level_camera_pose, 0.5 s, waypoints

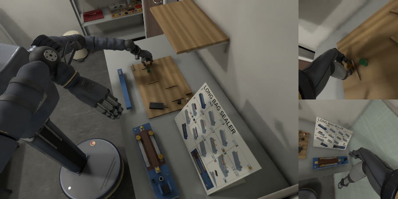R -192 493 348, 0 100 0, 95 0 -30, 96, tips 15 -12 123, 21 106 124, 4 106 125, -13 107 122, -28 104 102. L -83 906 989, 0 100 0, -94 0 -35, 6, tips 16 -33 124, 15 -64 125, 6 -44 67, -10 -40 59, -21 -39 54. Camera 931, -6 80 60, 100 8 0
R452623337500600500595500470096t500500500i500500500m500500500r500500500l500500500 L479727497500600500406500465006t500500500i500500500m500500500r500500500l500500500

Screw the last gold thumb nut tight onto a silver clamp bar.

L480719493500600500406500466000t501489497i502511497m500499496r499498497l500499497
